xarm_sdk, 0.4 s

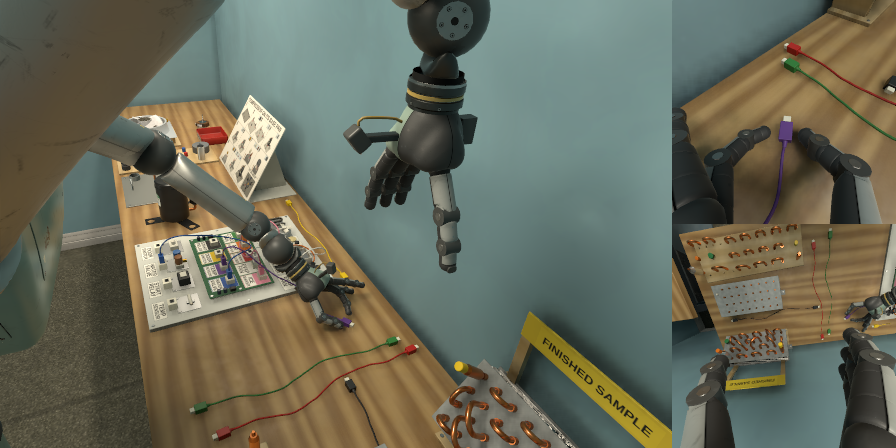R 540 -147 522, 0 0 -100, 0 100 0, 126, tips 0 -75 145, 23 74 147, 0 74 147, -23 74 147. L 625 209 21, 54 -55 -63, -74 -67 -6, 31, tips 0 26 145, 23 -102 129, 0 -23 146, -23 -103 129. Base. Camera 262 -539 807, 34 78 -53, 92 -38 5
right.set_servo_cartesian([540.2, -147.0, 521.6, -179.9, -0.1, 179.9])
right.set_gripper_position(850)
right.move_thumb(0.0, -75.3, 145.1)
right.move_index(23.0, 73.6, 146.7)
right.move_middle(0.0, 73.6, 146.7)
right.move_ring(-23.0, 73.6, 146.7)
left.set_servo_cartesian([625.4, 209.3, 20.9, -175.0, -50.8, -52.0])
left.set_gripper_position(210)
left.move_thumb(0.0, 25.7, 144.7)
left.move_index(23.0, -102.2, 129.3)
left.move_middle(0.0, -23.1, 146.2)
left.move_ring(-23.0, -102.6, 128.9)
base.move(0.0, 0.0, 0.0)

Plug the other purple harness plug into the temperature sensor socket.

right.set_servo_cartesian([540.1, -147.0, 521.8, -179.9, -0.1, 179.9])
left.set_servo_cartesian([626.2, 209.8, 14.9, -175.0, -50.7, -51.9])
left.set_gripper_position(212)
left.move_thumb(0.0, 25.1, 144.8)
left.move_index(23.0, -102.1, 129.8)
left.move_middle(0.0, -23.4, 146.3)
left.move_ring(-23.0, -101.8, 129.5)
